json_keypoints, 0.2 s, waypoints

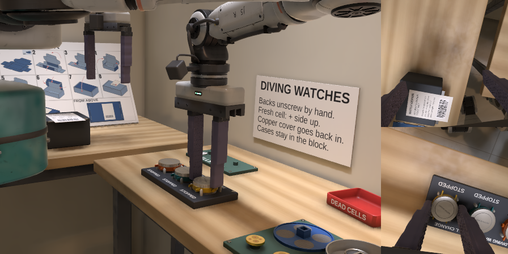R 381 -206 42, 1 0 -100, 17 98 0, 44. L 527 234 181, 0 0 -100, 0 -100 0, 128. Base. Camera -191 -619 277, 77 61 -20, 62 -78 3
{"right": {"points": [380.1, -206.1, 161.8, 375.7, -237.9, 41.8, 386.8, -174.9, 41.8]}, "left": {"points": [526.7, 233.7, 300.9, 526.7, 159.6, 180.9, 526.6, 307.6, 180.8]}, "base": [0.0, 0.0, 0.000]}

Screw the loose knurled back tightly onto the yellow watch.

{"right": {"points": [379.9, -205.8, 161.9, 356.7, -219.3, 41.8, 403.3, -191.8, 41.9]}, "left": {"points": [526.4, 233.4, 300.3, 526.5, 159.3, 180.4, 526.2, 307.3, 180.3]}, "base": [-0.2, 0.1, 0.000]}
